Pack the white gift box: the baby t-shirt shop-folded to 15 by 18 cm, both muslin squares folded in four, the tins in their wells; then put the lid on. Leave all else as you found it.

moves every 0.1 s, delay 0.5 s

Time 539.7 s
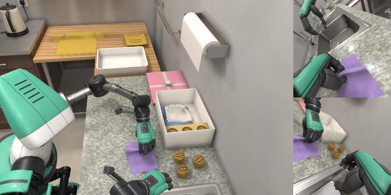C540 R509690352511598518571479567043t515518624i521576626m504576625r488577622l472579609e427686282 L498708410498600500480500598001t515460623i521445625m504442624r488446622l472445609e440683491

L501476510500490500500t501494498i499505498m500502499r499502500
L501478511500488500500l500501500
L501481511500488500500r500501500l500501500
L501484511500489500500
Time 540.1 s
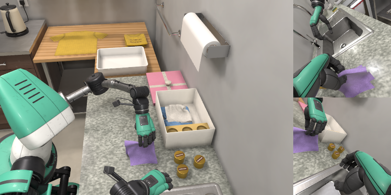C540 R509691352511598518571480567043t515518624i521576626m504576625r488577622l472579609e427686282 L498696410500600500477500597001t515460623i521445625m504443625r488447622l472446609e440678489

L502487511500490499500i500505499
L502488510500490500500
L501491509500491500500
L501494508501493500500t501493498m500502500
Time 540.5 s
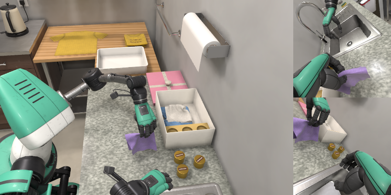C540 R509691352511598518571480568043t515518624i521576626m504576625r488577622l472579609e427686282 L498687414500600500464500593001t515460623i521445625m504443625r487449621l472447609e437672491

L501496506501495500500
L501498504500496500500r500501500
L500499502m500503499l500501500
Lt501492497i500505498
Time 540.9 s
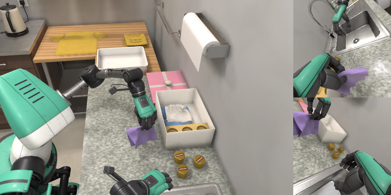C540 R509691352511598518571480567043t515518624i521576626m504576625r488577622l472579609e427686282 L499681419500600500448500585001t515461623i521446625m504444625r488449622l472447609e434669493

hold
hold
hold
hold
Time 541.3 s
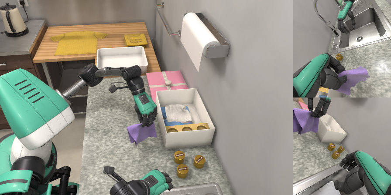C540 R509691352511598518571479567043t515518624i521576626m504576625r488577622l472579609e427686282 L499680422500600500442500581001t515461624i521446625m504444625r488449622l472447609e433668494

hold
hold
hold
hold
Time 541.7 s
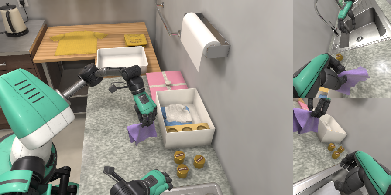C540 R509691352511598518571480567043t515518624i521576626m504576625r488577622l472579609e427686282 L499679422500600500442500581000t515461623i521446625m504445625r488450622l472448609e432668494

L500499501500499500500
L500499502500498500500
L499499503500498500500e496497503
L499499504500497500500e495497504
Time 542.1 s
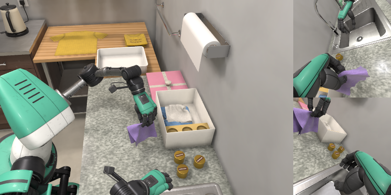C540 R509691352511598518571480567043t515518624i521576626m504576625r488577622l472579609e427686282 L499679422500600500442500581000t515461623i521446625m504445625r488450622l472448609e432668494

L499498506500495500500e495497504
L500498508500494500500
L500497509500494500500
L500497509500493500500
L499498510500492499500
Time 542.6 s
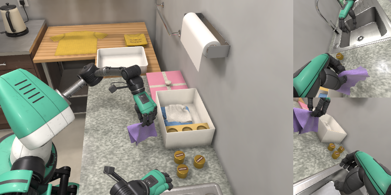C540 R509691352511598518571480567043t515518624i521576626m504576625r488577622l472579609e427686282 L499679422500600500440500580000t515461623i521446625m504445625r488450622l472448609e432667495

L500497512500492499500
L500497513500491500500
L500498513500490500500
L500498514501490500500
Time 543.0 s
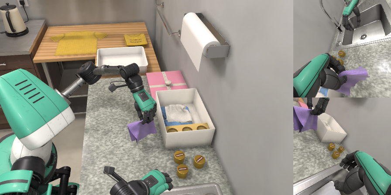C540 R509691352511598518571480567043t515518624i521576626m504576625r488577622l472579609e427686282 L499679426500600500434500575000t515461623i521446625m504445625r488450622l472448609e430666496

L500498514501490500500
L500498515500489500500
L500499515500489500500
L500499515500489500500e491496506
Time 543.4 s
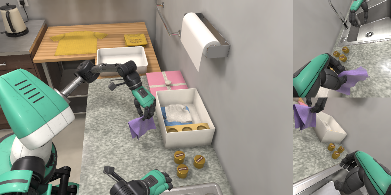C540 R509691352511598518571479567043t515518624i521576626m504576625r488577622l472579609e427686282 L499678431500600500425500566000t515461623i521446625m504445625r488450622l472448609e427666499

L500499515500489500500e491495505
L499499515500489500500
L499500516501488500500
L500499516501488500500
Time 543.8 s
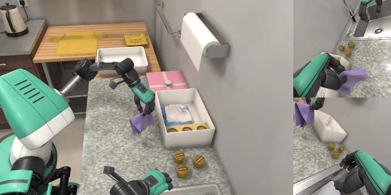C540 R509691352511598518571479567043t515518624i521576626m504576625r488577622l472579609e427686282 L500677437500600500415500553000t515461623i521446625m504445625r488450622l472448609e424665502

L500499515500489500500
L501500515500489500500
L501499515501489500500
L502499515500489500500
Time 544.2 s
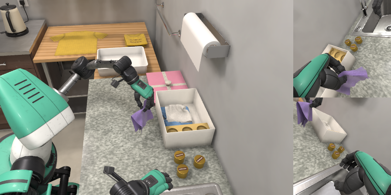C540 R509691352511598518571480568043t515518624i521576626m504576625r488577622l472579609e427686282 L500677443500600500408500538000t515461623i521446625m504445625r488450622l472448609e420664505

L503500516500489500500
L505501517500488500500
L508501517501487500500
L513502517501487501500e502495495
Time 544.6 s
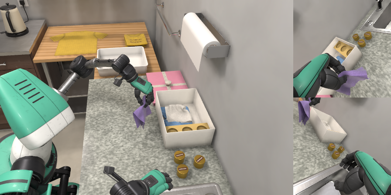C540 R509690352511598518571479567043t515518624i521576626m504576625r488577622l472579609e427686282 L500677450500600500402500521000t515461623i521446625m504445625r488450622l472448609e418664507

L518504516500489501500e505495493
L521505512500493501500
L523507507500496501500
L525508505500498502500
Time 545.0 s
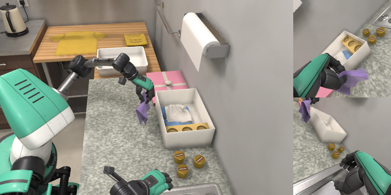C540 R509691352511598518571480567043t515518624i521576626m504576625r488577622l472579609e427686282 L501677457500600500400500504000t515461623i521446625m504445625r488450622l472448609e416664508

L526509504500500502500t501492498
L526510503500500502500
L525510503500500501500
L525511503500500501500
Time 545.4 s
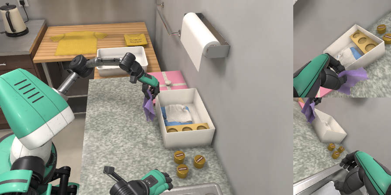C540 R509690352511598518571479567043t515518624i521576626m504576625r488577622l472579609e427686282 L509679464498600500401498488000t515461623i521446625m504445625r488450622l472448609e419662505

L524512504500500502500r500501500
L523513503i499506498
L523514503500500500500t501492497
L522515503e512506483
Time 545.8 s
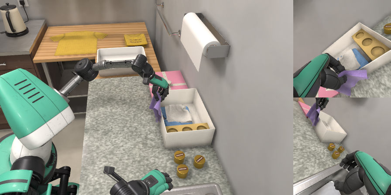C540 R509691352511598518571480567043t515518624i521576626m504576625r488577622l472579609e427686282 L520683466494600500401494486000t515461624i522446625m504445625r488450622l472448609e427664498

L520516503
L519515502
L518515502
L517514502500500499500
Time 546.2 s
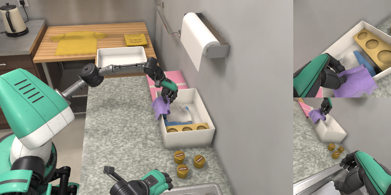C540 R509691352511598518571480567043t515518624i521576626m504576625r488577622l472579609e427686282 L530688467491600499401491487000t515460624i521446625m504445625r488450622l472448609e434667490

L515514502500500498500
L514512502501500497500
L513510503501500496500
L513508502500500496500
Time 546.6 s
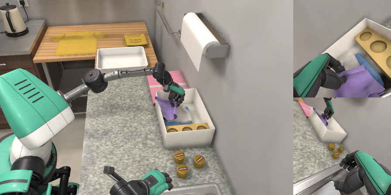C540 R509691352511598518571480567043t515518624i521576626m504576625r488577622l472579609e427686282 L538694469491600499401491487000t515461624i521446625m504445625r488451622l472448609e440670482

L512507501500500497500
L509505500501500497500
L507504501501500497500
L505502502
